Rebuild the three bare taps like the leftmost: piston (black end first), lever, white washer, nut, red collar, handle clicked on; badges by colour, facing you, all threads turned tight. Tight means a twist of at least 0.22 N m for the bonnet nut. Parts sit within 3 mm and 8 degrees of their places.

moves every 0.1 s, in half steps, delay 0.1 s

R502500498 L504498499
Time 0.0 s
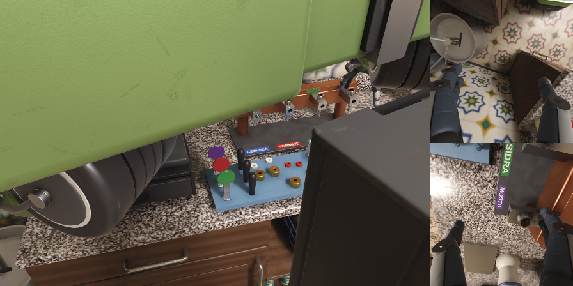C537 R621652513500600500454500589126t500425646i512574647m488574647e592580446 L318652356500600500546500411126t500575645i512426647m488426647e389581341

R499490492e498490502 L503492494e496492503
R499474490e498476502 L503480492e498476502
R499458492e498460502 L503460494e498460502
R501444494e498454500 L506444497e500452502
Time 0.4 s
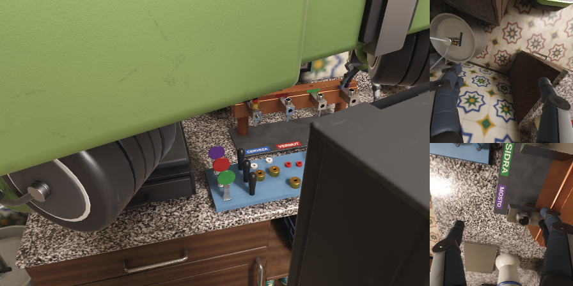C537 R621650513500600500454500589126t500425646i512574647m488574647e592580446 L318650356500600500546500411126t500575645i512426647m488426647e390580341

R501436496e498442502 L506434499e501442504
R501434496e499436504 L506434499e499436504
R499440494e498436502 L506440497e500438502
R499452494e499434504 L505454495e496434503
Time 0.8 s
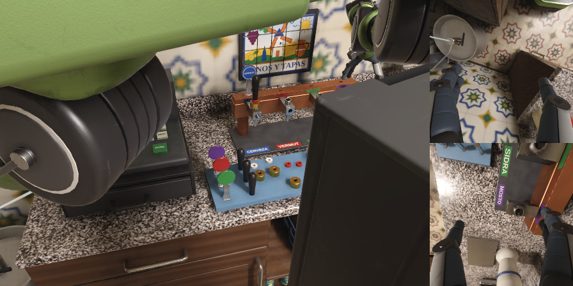C537 R621640513500600500454500589126t500425646i512574647m488574647e592572446 L318640356500600500546500411126t500575645i512426647m488426647e390572341

Re499452504 L505472495e496452503
hold
L504494497
hold
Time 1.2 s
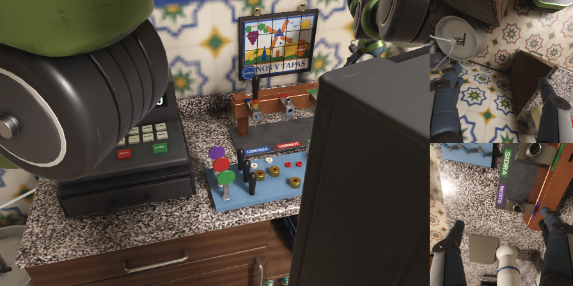C537 R621636513500600500454500589126t500425646i512574647m488574647e592564446 L318636356501600500546500411126t500575645i512426647m488426647e390565341

hold
hold
R499500494503500504500t500501500i500499500m500499500
R494522499513496520500t500509500i500491500m500491500 L507498505500502500500
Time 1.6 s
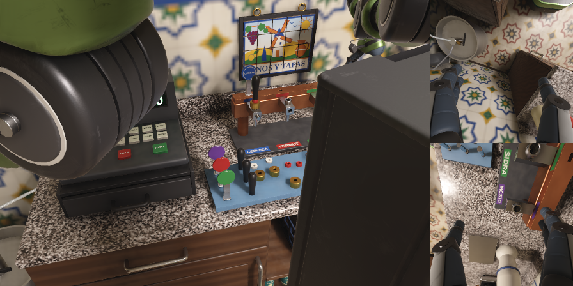C537 R621636513500600500454500589126t500425646i512574647m488574647e592564446 L318636356500600500546500411126t500575645i512426647m488426647e390565341

R484546502524494539500t500512500i500488500m500488500 L510498515500504500500
R469570498534494558500t500511500i500489500m500489500 L514496526500506500500
R456580490544496567500t500510499i500490499m500490499 L516496530500506500500
R439580468548502570500t500511500i500489500m500489500 L517496532500506500500
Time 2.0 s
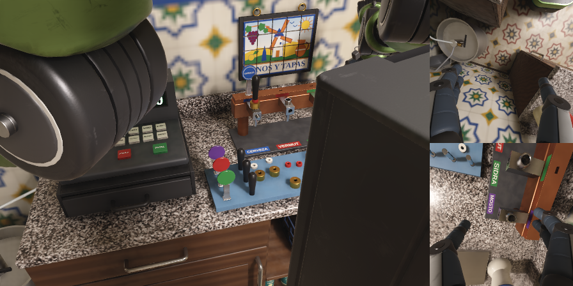C537 R617643514478597512454479586107t500437646i512561647m488561647e595572442 L319636359501600500544500410126t500575645i512426647m488426647e390564342

R424570448552506570500t500511500i500489500m500489500 L516496530500506502500
R408556420550514572500t500512500i500488500m500488500 L516498528500506500500
R397542397545520575500t500511500i500489500m500489500 L515500524500506500500
R391530380535526576500t500511500i500489500m500489500 L513498524502506500500
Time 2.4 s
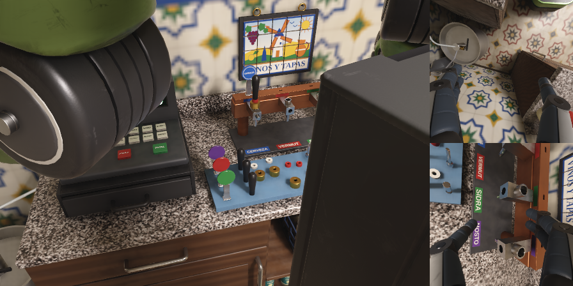C537 R604655507445574538474441576080t500451646i512548647m488548647e596597422 L321636365500600500541499409126t500575645i512426647m488426647e391564345

R388520374525528577500t500511500i500488500m500488500 L513498522
R389516370513528577500t500512500i500488500m500488500 L513498520500504500500
R391514370504528576500t500512500i500488500m500488500 L513498518500504500500
R395516367496526575500t500512500i500488500m500488500 L512498516500504500500
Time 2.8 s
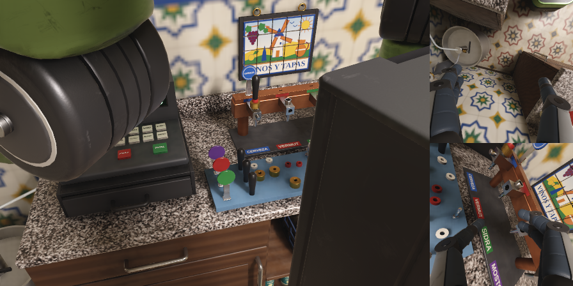C537 R585658487428541557514428569054t500464646i512535647m488535647e588617395 L323636369500600500539500408126t500575645i512426647m488426647e392564348

R397516367490524574500t500513500i500488500m500488500 L512498514500504500500
R401516364486520573500t500505499i500496499m500496499 L510496513
R402518362483518569500t500519493i500485495m500485495 L510496511
R404518362483516565500t500504499i500497499m500497499 L507496509500502500500
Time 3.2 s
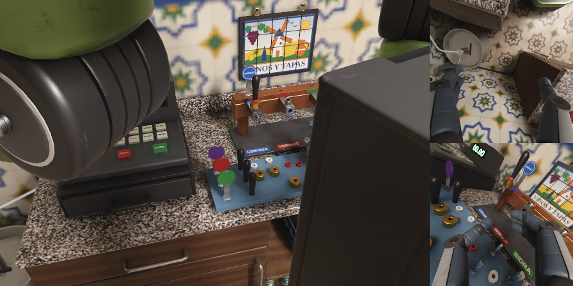C537 R568660466426514566549445568031t500476645i512524646m488524646e576625371 L324636372501600500537500407126t500575645i512426647m488426647e393564349

R404518362482516563500t500517494i500487496m500487496 L509498507
R406518363482512559500t500494503i500503502m500503502 L509498505500502500500
R411518367481510555500t500505499i500496500m500496500 L508498503
R425516381483504549500t500491504i500505503m500505503
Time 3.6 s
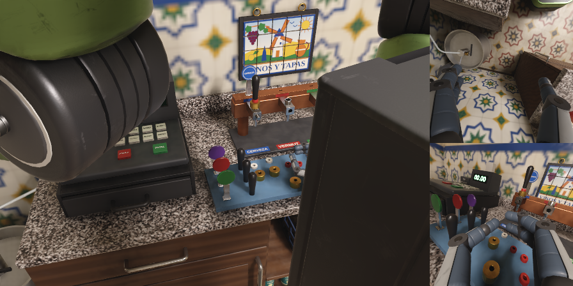C537 R554662446430497571568470567009t500488642i512515644m488515644e564625351 L324636373501600500536500407126t500575645i512426647m488426647e393562351

R442514399485500540500 L506496501
R465508434492498527500
R483504464
Ri500501500m500501500
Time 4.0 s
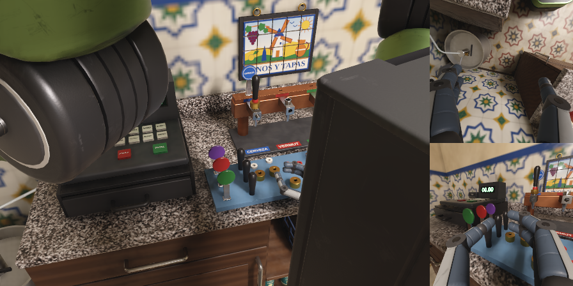C537 R542665429433487573574493567022t500480645i512519647m488519647e557622339 L324636374501600500536500407126t500575645i512426647m488426647e393562351

hold
hold
hold
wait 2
R504500499
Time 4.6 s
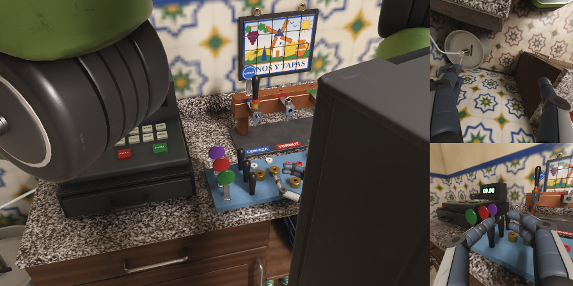C537 R542665427433486573574495567023t500479646i512520647m488520647e557622338 L324636374501600500536500407126t500575645i512426647m488426647e393562351

R506500499
hold
hold
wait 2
B501494494
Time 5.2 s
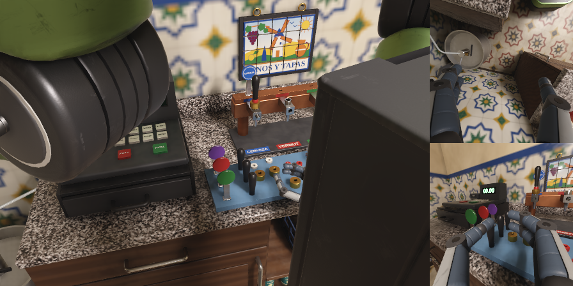C537 R542665428433486573574495567023t500479646i512520647m488520647e557622339 L324636374501600500536500407126t500575645i512426647m488426647e393562351

B503481482
B505465468
R513504508498500502500 L520490509 B506453457
B506446450
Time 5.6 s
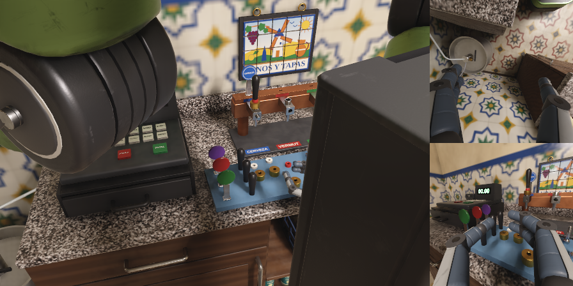C537 R552664430437486576577494563023t500479646i512520647m488520647e564622342 L332637387502600500531500405126t500575645i512426647m488426647e402562363

B506444447
B506447450
B505456459
B504469471
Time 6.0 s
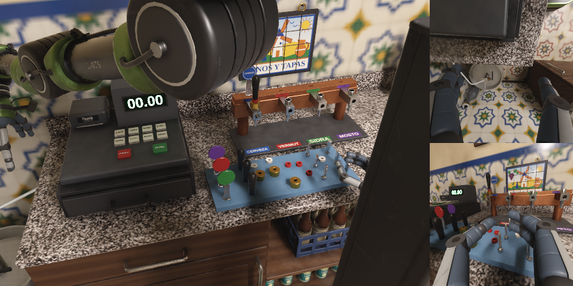C537 R593665440449486585586496551023t500479646i512520647m488520647e588622349 L370635433500600499516499401126t500575645i512426647m488426647e431563395

B502485484
hold
hold
hold
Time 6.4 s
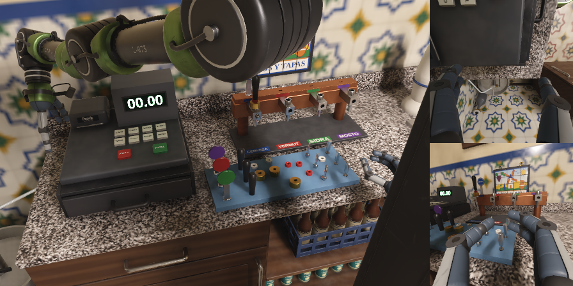C537 R607665440454486588589496546023t500479646i512520647m488520647e596622350 L383635445500600499510499401126t500575645i512426647m488426647e442562405

hold
L513492501501502502500
hold
hold
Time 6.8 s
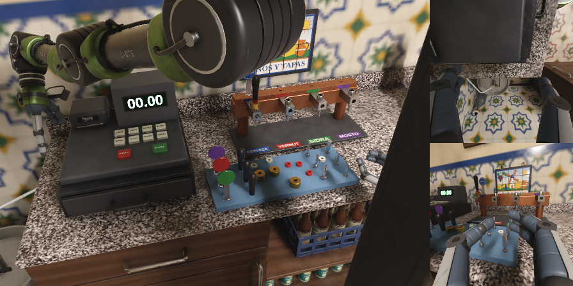C537 R605665440454486588589495546023t500479646i512520647m488520647e596622351 L381636445501600500510500400126t500575645i512426647m488426647e442563405

hold
hold
hold
hold
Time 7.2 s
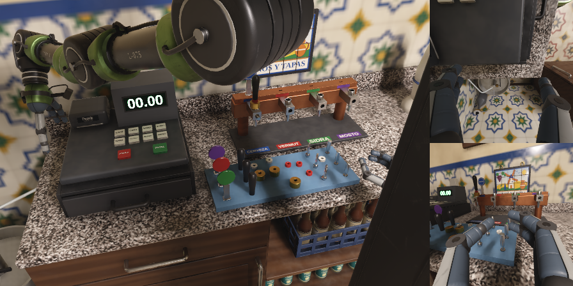C537 R606665440454486588589495546023t500479646i512520647m488520647e596622350 L382636445500600500509500400126t500575645i512426647m488426647e443565405

L506496499
hold
R503502501 L506496498
R497512508497500499500
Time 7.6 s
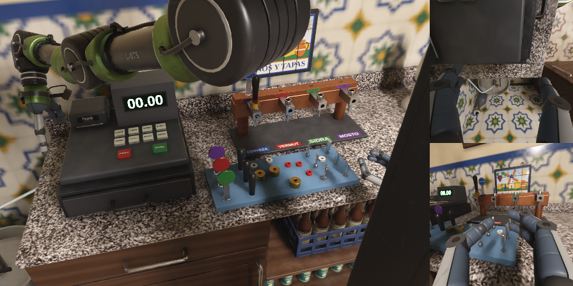C537 R605665440454486588589495546023t500479646i512520647m488520647e596622351 L381636445500600500509500400126t500575645i512426647m488426647e442565405

R493524514493500499500
R490532522491500499500
R489534526490500498500
R488536529490500498500 L505496496
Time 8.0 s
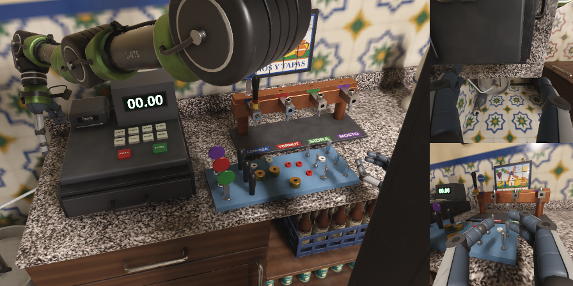C537 R604668442454489588589496546023t500479646i512520647m488520647e598622351 L381636445500600500509500400126t500575645i512426647m488426647e442564405

R490536528490500498500
R489536526488500498500
R490536524490500498500
R491536519490500498500
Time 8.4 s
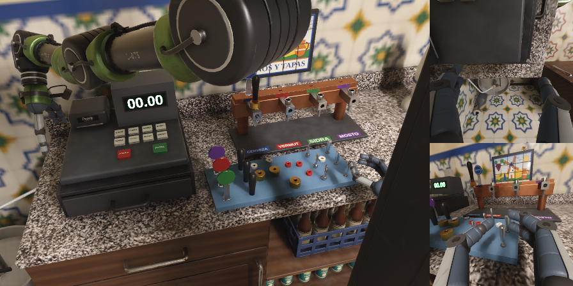C537 R602673447454493589589497546023t500479646i512520647m488520647e603623352 L381636445500600500509500400126t500575645i512426647m488426647e442565404

R494536516490500498500
R495536515490500498500
R497534512490500498500
R498524510
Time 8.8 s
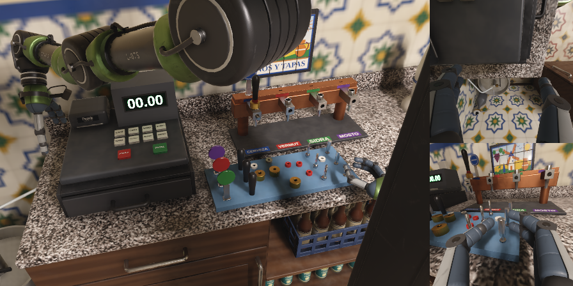C537 R600680451454499589589499546023t500479646i512520647m488520647e606624355 L381636445500600500509500400126t500575645i512426647m488426647e442565404

R499512507496500500500
hold
R501500502t500505500i500495500m500495500
hold
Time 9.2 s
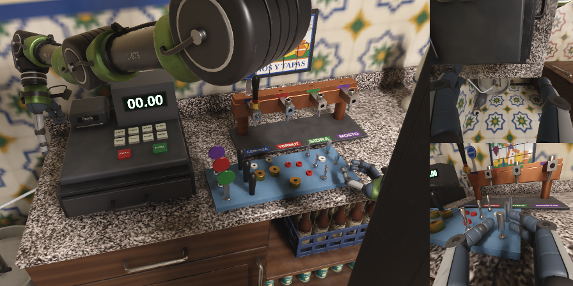C537 R600683452454502589589500546023t500479646i512520647m488520647e607624356 L381636445500600500509500400126t500575645i512426647m488426647e442565404

R501498502t500505500i500495500m500495500
Rt500505500i500495500m500495500
Rt500505500i500495500m500495500
Rt500503500i500495500m500495500
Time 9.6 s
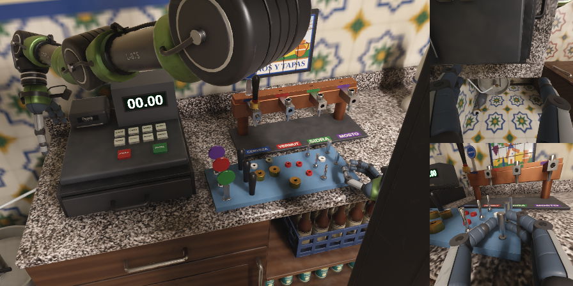C537 R599683453454503589589500546014t500484646i512515647m488515647e608624356 L381636445500600500509500400126t500575645i512426647m488426647e442565404

Rt500503499i500498499m500498499
Rt500508496i500494497m500495497
Rt500513494i500491496m500491496
Rt500513494i500490496m500490496
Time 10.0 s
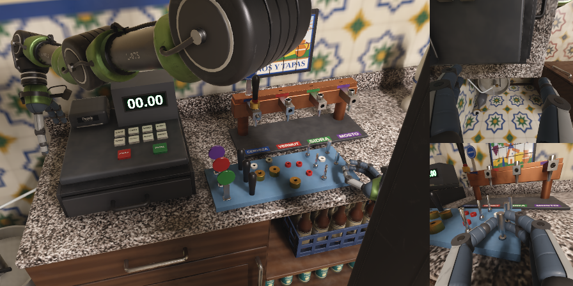C537 R599683453454503589589500546010t500486646i512513647m488513647e608624356 L381636445500600500509500400126t500575645i512426647m488426647e442565404

R502498499
R504492498
R504484498m500490496
R503470497i500489496
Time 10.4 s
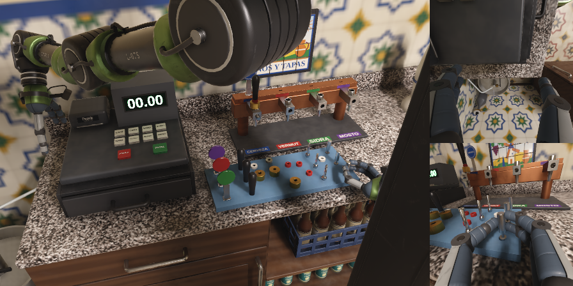C537 R599683453454503589589500546009t500487645i512513647m488513646e607624356 L381636445500600500509500400126t500575645i512426647m488426647e442565404

R501456497
R499448503508490492500
R491448510519476479500
R485452521530460463500
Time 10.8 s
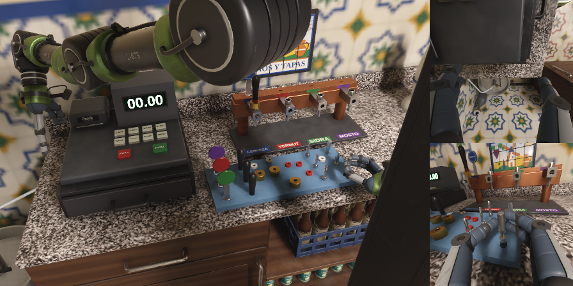C537 R599677453453503588588499547008t500487645i512513647m488513646e605624353 L381636445500600500509500400126t500575645i512426647m488426647e442565404

R478456531538448456500
R472462536542442450500
R465466541542440450500
R460468545542440450500
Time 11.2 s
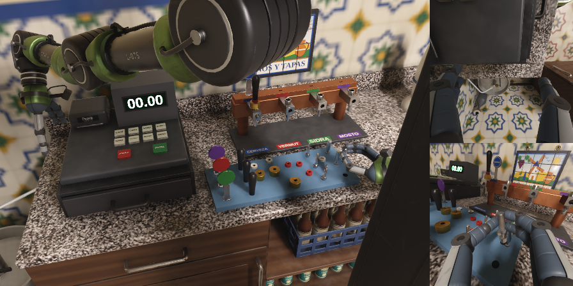C537 R595670457432500574570470565008t500487645i512513647m488513646e610625359 L381636445500600500509500400126t500575645i512426647m488426647e442565404

R457470547542440450500
R454472550542440450500
R453474553544440449500
R452476555544440449500
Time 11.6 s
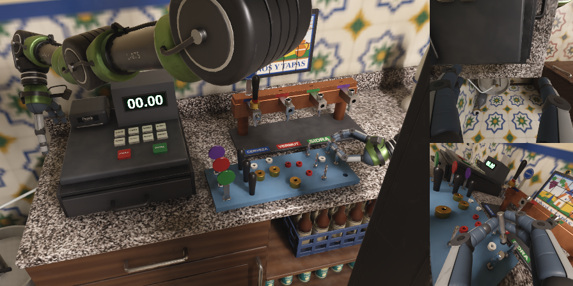C537 R587665464412508548533438571008t500487645i512513647m488513646e616625371 L381636445500600500509500400126t500575645i512426647m488426647e442565404

R450478556544440449500
R449480554544440449500
R448480552544442449500
R449482550544442451500
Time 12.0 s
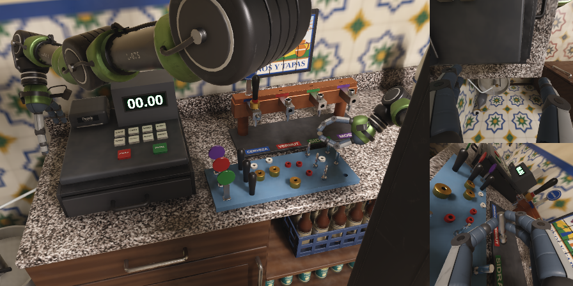C537 R580663472406524523494420560008t500487645i512513647m488513646e618624386 L381636445500600500509500400126t500575645i512426647m488426647e442565404

R453482548544442451500
R456484545544442449500 L505496496
R459484541544442449500
R463486535544444449500
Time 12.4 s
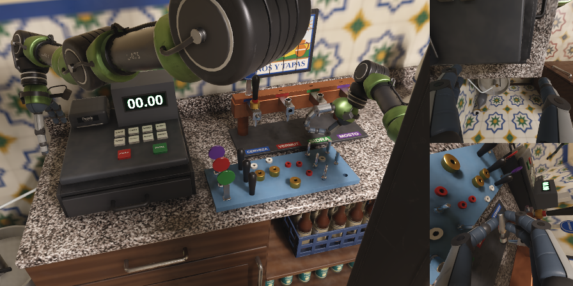C537 R571660480414551499451417526008t500487645i512513647m488513646e614620399 L381636445500600500509500400126t500575645i512426647m488426647e442565404

R469488529541448452500
R479490518532460463500
R491492508518476477500
hold
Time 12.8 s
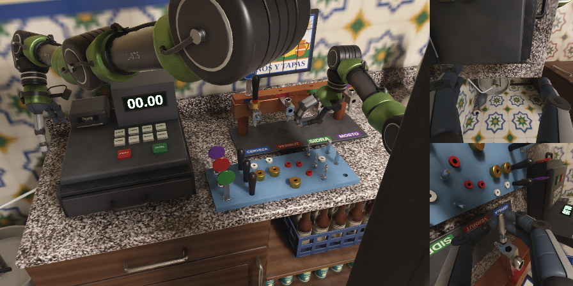C537 R565659486433573490428432490008t500487645i512513647m488513646e608618405 L381636445500600500509500400126t500575645i512426647m488426647e442565404

R502498499
hold
hold
R500500504
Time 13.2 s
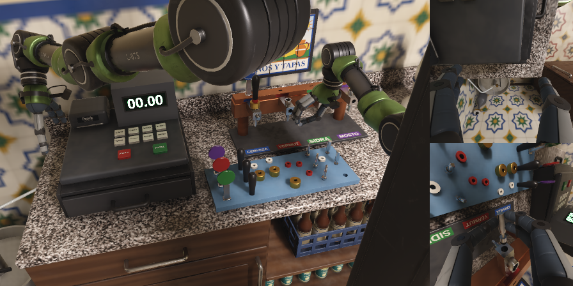C537 R565659486437577489425436484008t500487645i512513647m488513646e606617405 L381636445500600500509500400126t500575645i512426647m488426647e443565404

R498498510500498500500
R498498516
R499498518
R499498524
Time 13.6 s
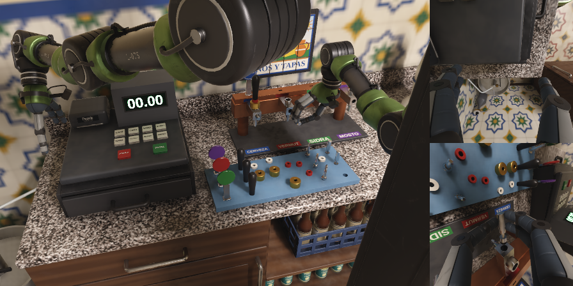C537 R564659487437577489425436483008t500487645i512513647m488513646e606617407 L381636445500600500509500400126t500575645i512426647m488426647e442565404

R497498529
R495498535
R494498537
R494498537
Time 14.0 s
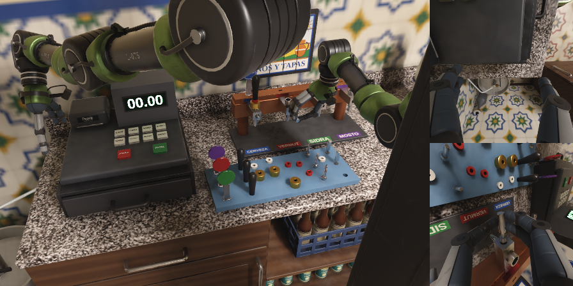C537 R563659492437577488425436483008t500487645i512513647m488513646e605614412 L381636445500600500509500400126t500575645i512426647m488426647e442565404

R495498535
R498498525
hold
hold
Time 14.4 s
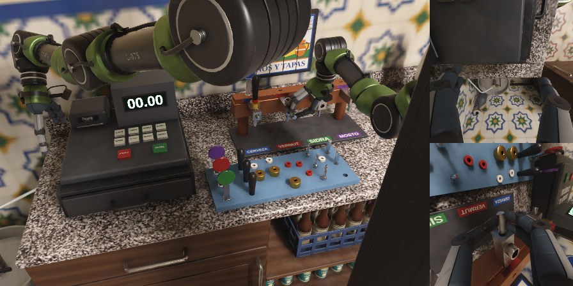C537 R562659497437577488425436483008t500487645i512513647m488513646e604611417 L381636445500600500509500400126t500575645i512426647m488426647e442565404

hold
hold
Rt500508497i500491496m500492497
R504498498t500503499i500497499m500497499
R505498491t500499500i500501500m500501500
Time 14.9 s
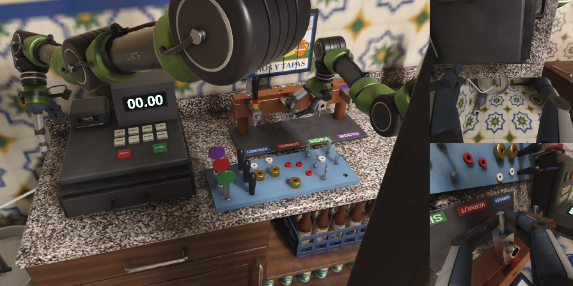C537 R562659498437577488425436483009t500487645i512513647m488513646e604611417 L381636445500600500509500400126t500575645i512426647m488426647e442565404

R506498482t500498500i500502500m500502500
R506498469t500497500i500503500m500503500
R507498460t500496500i500504500m500504500
R503494462
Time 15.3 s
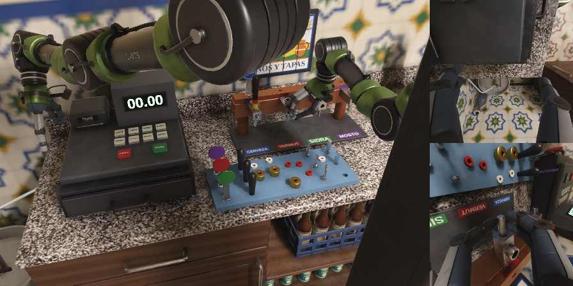C537 R562659496437577489425436483013t500485645i512515647m488515647e604612415 L381636445500600500509500400126t500575645i512426647m488426647e442565404

R496488471
R489484483
R482484494t500499500
R483488507
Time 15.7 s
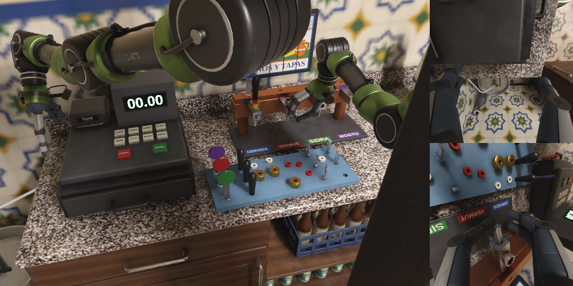C537 R562657491437577489425436483020t500481645i512518647m488518647e605615411 L381636445500600500509500400126t500575645i512426647m488426647e442565404

R487492521
R493494529
R494494533
R495498530
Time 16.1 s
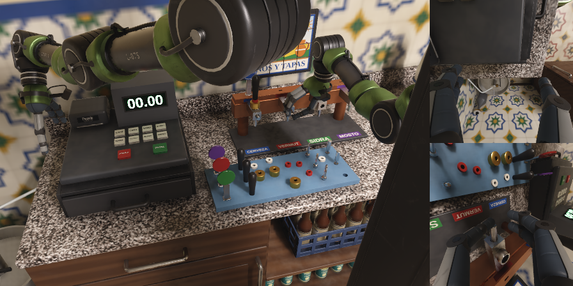C537 R559656494437577488425436483021t500480646i512518647m488518647e603613413 L381636445500600500509500400126t500575645i512426647m488426647e443565404

R498498525
hold
R499498509
hold
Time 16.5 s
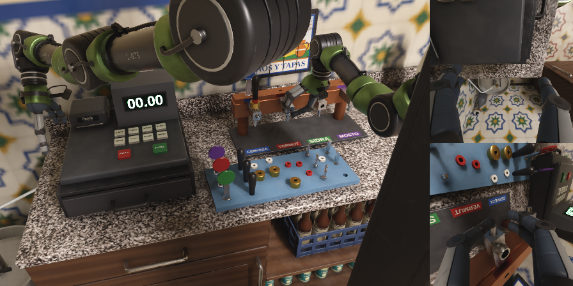C537 R559656497437577488425436484021t500480645i512518647m488518647e602611417 L381636445500600500509500400126t500575645i512426647m488426647e443565404

hold
hold
hold
R503496501
R506494493
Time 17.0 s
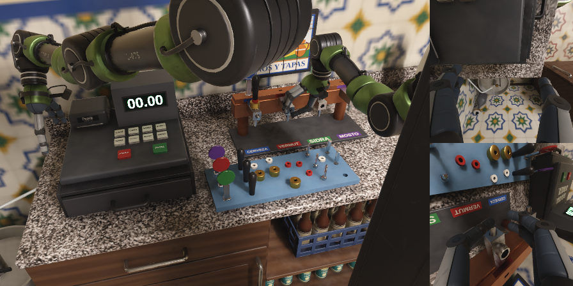C537 R559656497437577488425436484021t500480645i512518647m488518647e602611417 L382636445500600500509500400126t500575645i512426647m488426647e442565404

R514486487
R523480484501502502500t500501500
R532480478497520503500t500501500
R536488472493540503500
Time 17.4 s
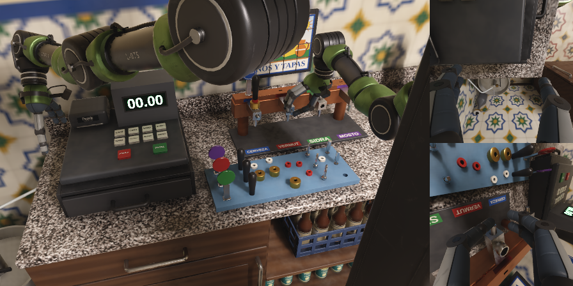C537 R560654496437577489425436484021t500481646i512518647m488518647e603612415 L381636445500600500509500400126t500575645i512426647m488426647e442565404

R539498468489562505500
R539508468487576505500
R537518469485584506500
R536526472483586507500
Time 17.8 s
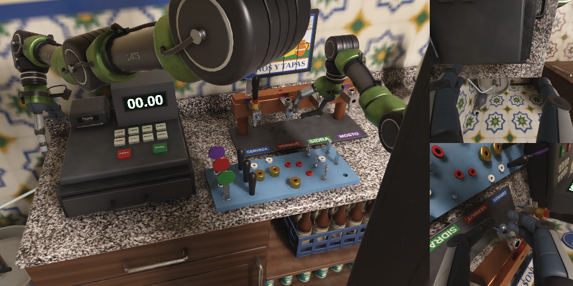C537 R566654491434575508426434514020t500481646i512518647m488518647e607617407 L381636445500600500509500400126t500575645i512426647m488426647e442565404

R535532474483586505500
R535534474481586506500
R533536475481586506500
R535536474479586507500
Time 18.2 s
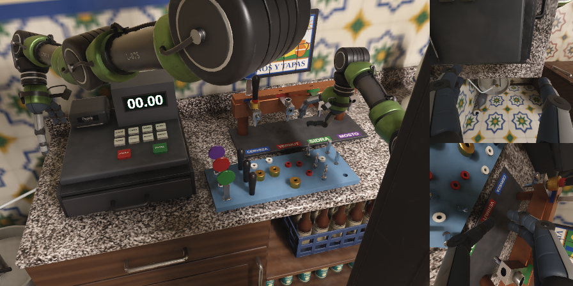C537 R571658488440574529442434548020t500481646i512518647m488518647e610621397 L381636445500600500509500400126t500575645i512426647m488426647e442565404

R533534475476586506500
R533534475475586506500
R533530475472586505500
R533528475470584506500
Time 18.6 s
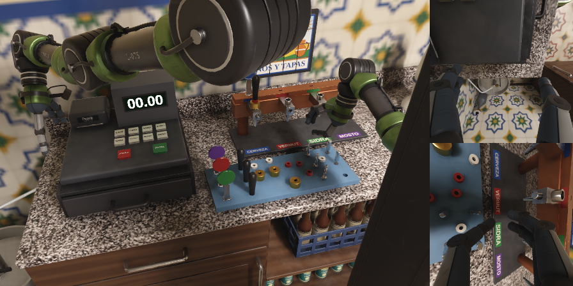C537 R577665484458578546481443580020t500481646i512518647m488518647e611623389 L381636445500600500509500400126t500575645i512426647m488426647e442565404

R533524475468584507500
R534520473467582505500
R533516471466582506500
R533510471463582505500
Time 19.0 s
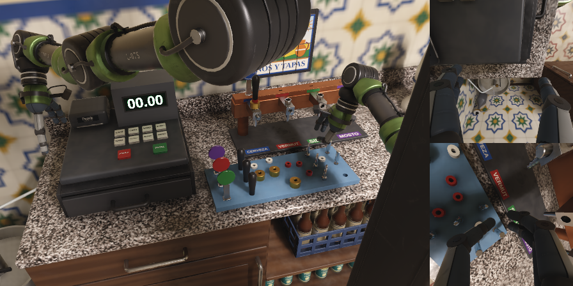C537 R582669480478586547523458588020t500481646i512518647m488518647e612624385 L381636445500600500509500400126t500575645i512426647m488426647e442565404

R532506469461582506500
R532502469461580506500
R531500470461580506500
R530496472461580506500
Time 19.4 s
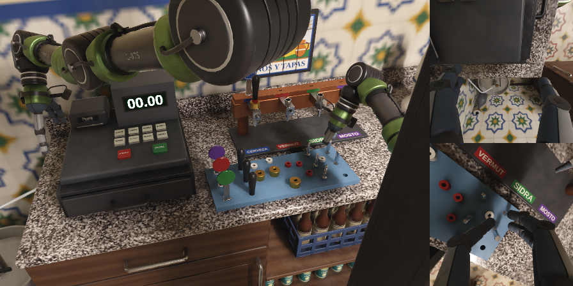C537 R588671475495594534562477575020t500481646i512518647m488518647e613624384 L381636445500600500509500400126t500575645i512426647m488426647e442565404

R528496473461580506500
R527494476462578507500
R523494477464574507500
R518494481467564505500
